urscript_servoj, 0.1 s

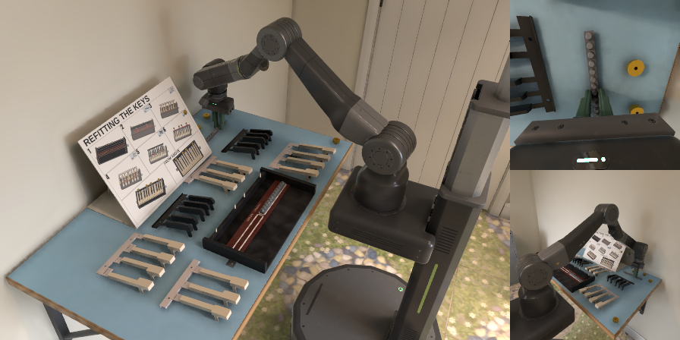R joints 8 66 52 0 62 -100, 710 -159 16, -1 0 -100, 100 3 -1, 13. Torso joints 456. Base. Camera -75 1109 1004, 35 -70 -63, -89 -45 1
servoj([0.1421, 1.1512, 0.9159, 0.0000, 1.0781, -1.7441])
rq_move(225)
set_torso([0.456])
set_base([0.000, 0.000, 0.0000])

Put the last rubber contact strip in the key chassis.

servoj([0.1415, 1.1102, 0.9133, -0.0003, 1.1206, -1.7436])
rq_move(255)
set_base([0.000, 0.000, -0.0003])
